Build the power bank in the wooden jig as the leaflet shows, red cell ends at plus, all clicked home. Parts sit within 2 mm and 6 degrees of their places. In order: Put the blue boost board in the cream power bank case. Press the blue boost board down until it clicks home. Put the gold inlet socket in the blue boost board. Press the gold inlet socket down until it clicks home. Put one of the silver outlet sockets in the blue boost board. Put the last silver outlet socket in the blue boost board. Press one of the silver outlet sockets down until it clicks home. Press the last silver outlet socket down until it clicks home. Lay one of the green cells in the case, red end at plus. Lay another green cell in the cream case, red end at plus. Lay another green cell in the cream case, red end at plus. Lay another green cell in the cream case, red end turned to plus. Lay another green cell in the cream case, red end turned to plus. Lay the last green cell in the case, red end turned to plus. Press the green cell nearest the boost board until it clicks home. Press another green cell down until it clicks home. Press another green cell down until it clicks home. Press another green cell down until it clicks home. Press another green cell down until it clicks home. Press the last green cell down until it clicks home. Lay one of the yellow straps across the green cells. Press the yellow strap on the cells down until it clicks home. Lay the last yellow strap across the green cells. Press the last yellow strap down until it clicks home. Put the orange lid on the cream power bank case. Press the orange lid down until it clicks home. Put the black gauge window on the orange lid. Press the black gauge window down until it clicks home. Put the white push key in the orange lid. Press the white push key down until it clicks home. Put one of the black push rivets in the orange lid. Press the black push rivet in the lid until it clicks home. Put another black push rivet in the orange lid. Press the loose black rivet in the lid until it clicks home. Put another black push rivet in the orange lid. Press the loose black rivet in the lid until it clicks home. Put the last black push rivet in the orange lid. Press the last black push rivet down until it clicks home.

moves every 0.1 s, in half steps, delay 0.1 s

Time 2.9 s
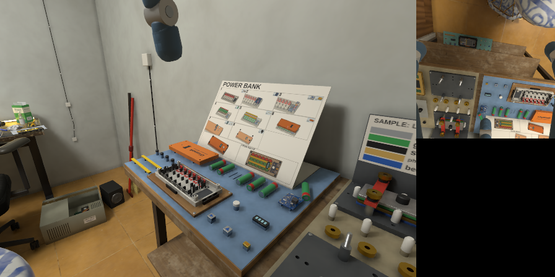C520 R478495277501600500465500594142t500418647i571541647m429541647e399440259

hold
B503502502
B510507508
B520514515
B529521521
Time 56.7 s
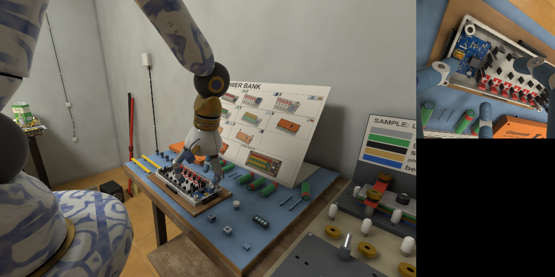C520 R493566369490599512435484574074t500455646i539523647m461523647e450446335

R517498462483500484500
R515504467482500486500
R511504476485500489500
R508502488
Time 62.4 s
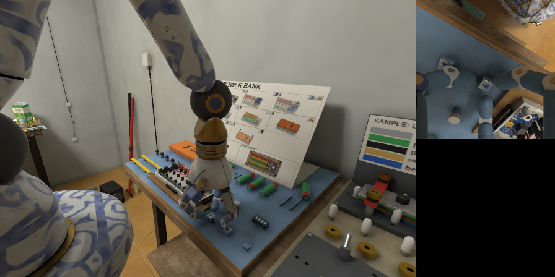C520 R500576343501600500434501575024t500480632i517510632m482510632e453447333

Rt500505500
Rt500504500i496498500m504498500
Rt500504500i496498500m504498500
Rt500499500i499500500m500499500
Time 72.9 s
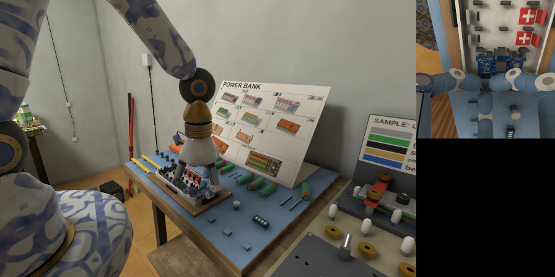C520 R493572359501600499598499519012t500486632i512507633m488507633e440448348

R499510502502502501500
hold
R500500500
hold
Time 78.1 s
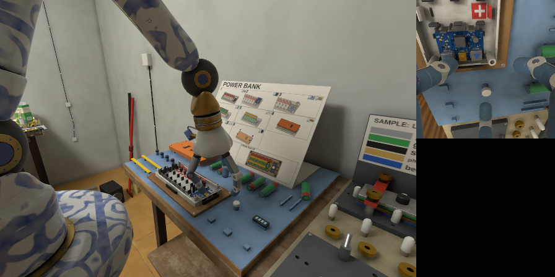C520 R505566361518598503597482518074t500455647i539523646m461523646e438447345

R498512499
R500516500
R500518500
R503522499
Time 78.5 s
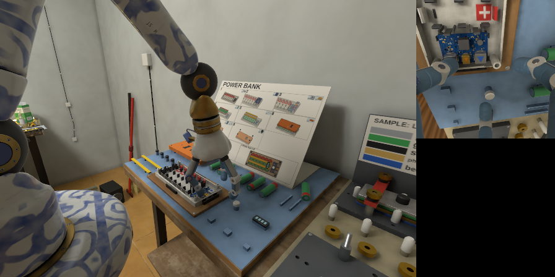C520 R504568361517599503597483518073t500457646i539523646m461523646e440447346

R504522500t500498501
Rt500496502
hold
Rt500495503
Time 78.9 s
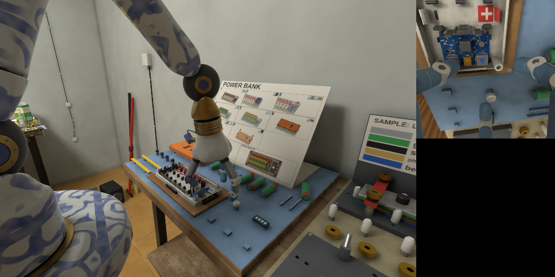C520 R504569361515599503597485518073t500458645i539523646m461523646e441448347

R504514502
R504502502t500494503e488500503
R505488502502502495500t500492503i501501500m499501500
R514482517508518501500t500493502
R526482536514538513500t500496500i502501500m498501500
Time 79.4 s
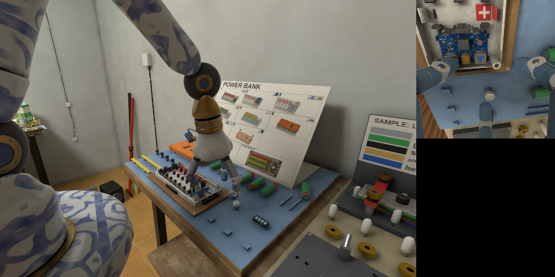C520 R505568361515599503597485517076t500453648i539523646m461523646e439448346

R536488551517554525500t500500498i502501500m498501500
R543494561520566533500t500499498i504502500m496502500
R546496564520570538500i504502500m496502500
R548496565517568540500
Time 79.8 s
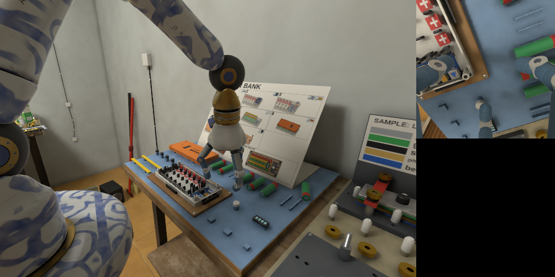C520 R512565373499599513596505472082t500450647i542524646m458524646e450456356

R546496560513564541500
R540498553507558538500
R529504539505542528500
R517508525503526519500
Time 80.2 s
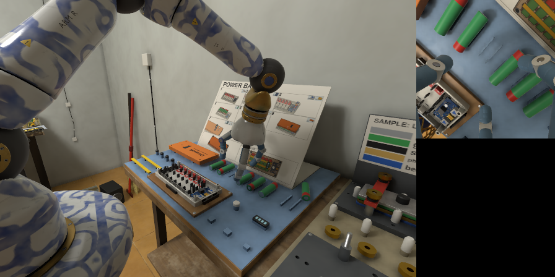C520 R521564385479595525569532435086t500449646i544525646m456525646e463467362

R508506512502514510500
hold
hold
hold
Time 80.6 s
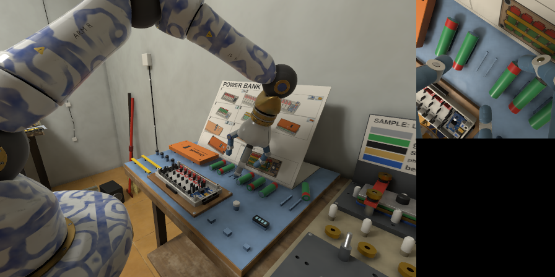C520 R522565388476593528561537430086t500449646i544525646m456525646e466470362

R501512498
R501524498e504512511
R501528498
R498524499
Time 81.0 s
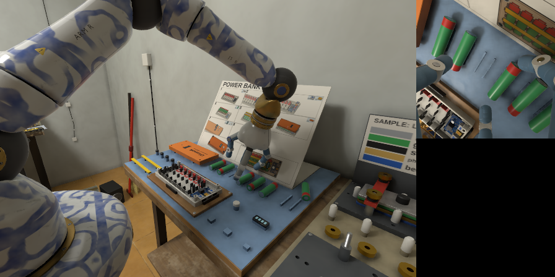C520 R522568387476593528561537430086t500449646i544525646m456525646e467471363

R498514499
R501504498
hold
R500500500t500505500i495498500m505498500
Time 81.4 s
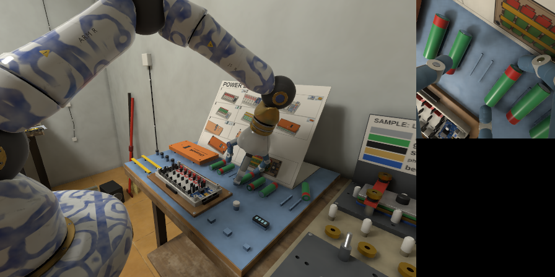C520 R522571387476593528561537430086t500449646i544525646m456525646e467472364

hold
Rt500505500i495498500m505498500
Rt500505499i496497499m504497499
Rt500502500i497498500m503498500
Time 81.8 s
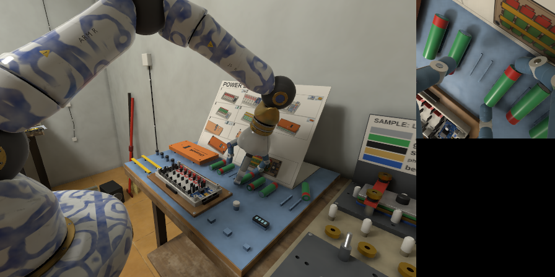C520 R522571387476593528561537430077t500454646i540524646m460524646e467472364

Rt500505499i493496499m507496499
Rt500502499i497499499m503499499
hold
hold
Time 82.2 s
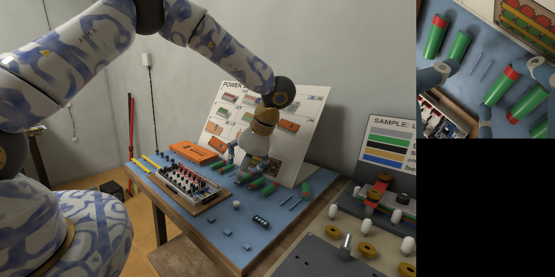C520 R522571387476593528561537430071t500458645i539521646m461521646e467472364

Ri497499499m503499499
Ri496499499m504499499
hold
Ri495499499m504499499
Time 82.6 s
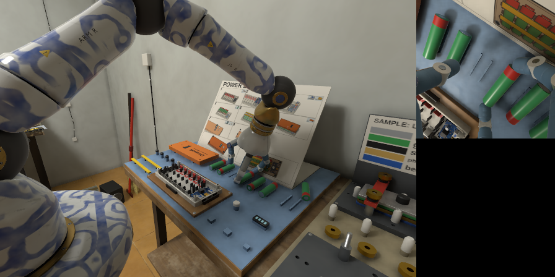C520 R522571387476593528561537430071t500458645i539521645m461521645e467472364

R500496500m505499499
R500492500
R498478499i495500499
R495460498i494500499m506500499
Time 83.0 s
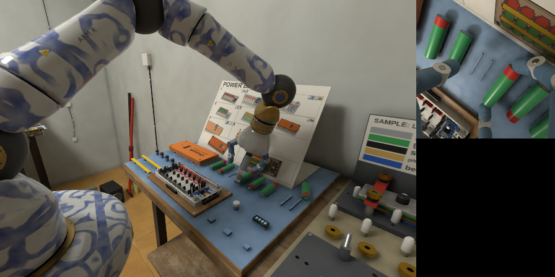C520 R522569387476593528561537430071t500458645i539521645m461521645e466471363

R474454490
R435464478
R405478467m507499500
R391490460i493499500e425438467
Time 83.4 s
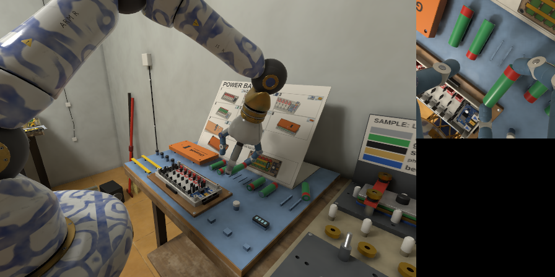C520 R513562384476593528561537430071t500458645i539522645m461522645e460464360

R391498460e429444462
R397500465e439452455
R419506470m508499499e455466463
R447514481i492498499
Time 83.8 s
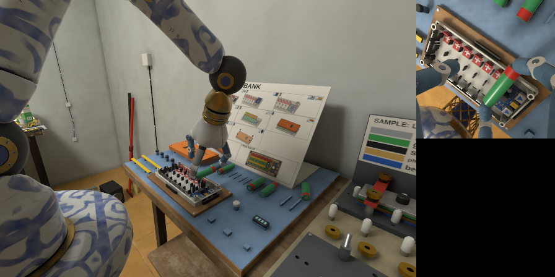C520 R489562376476593529561537430071t500458645i539522646m462522646e443450349

R474516490
R491508496
R496502498i491498499m509498499
hold
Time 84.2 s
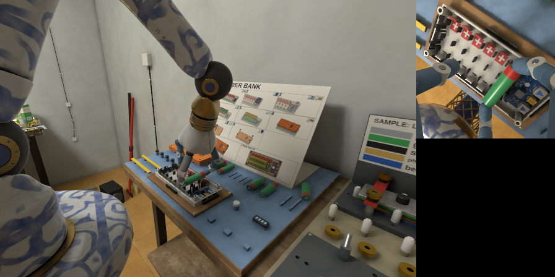C520 R485564374476593528561537430071t500458645i538522646m462522646e443449349

hold
Ri491498498m509498498
R500502500
R500506500i490498498m510498498
R500510500
R501512498
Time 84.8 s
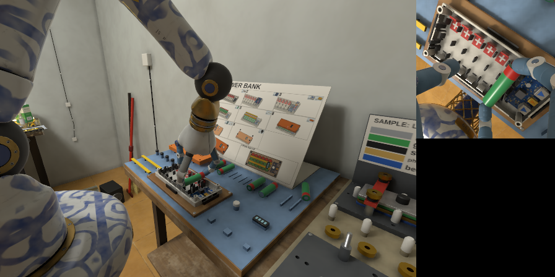C520 R485565375476593528561537430071t500458645i538521645m462521645e443450349

R503510499
R503510499
R500508500i489499498m511498498
hold
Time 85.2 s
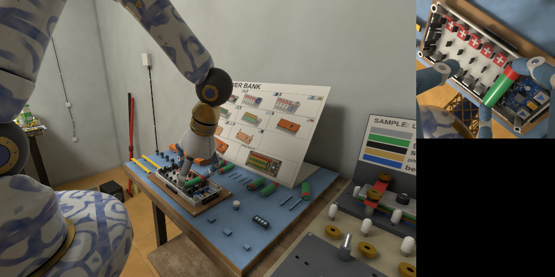C520 R486567374476593528561537430070t500458645i538521645m462521645e444451351

hold
R500498500t500498502i490499500m510499500
R500496500t500497502i491500501m509500501
R500496500t500493501i495503501m504502501
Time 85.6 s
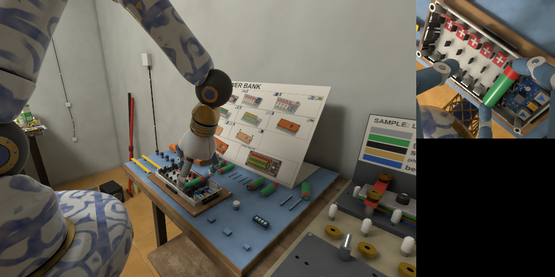C520 R486567374476593528561537430071t500457646i538522646m462522646e444451351

Ri496503500m503503500
Rt500496500i497503500m503503500
R500500500i498502500m502502500
Ri498502500m501502500
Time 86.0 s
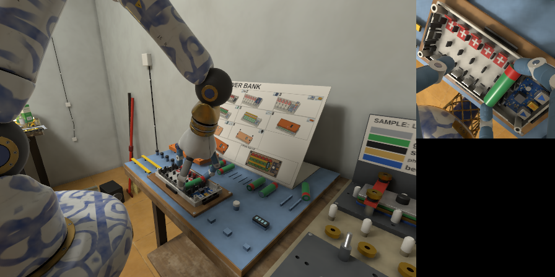C520 R485567375476593528561537430078t500450647i539524647m461524647e444451350

Ri499502500
Ri500502500m500502500
Rm500501500
Ri501501500m499501500
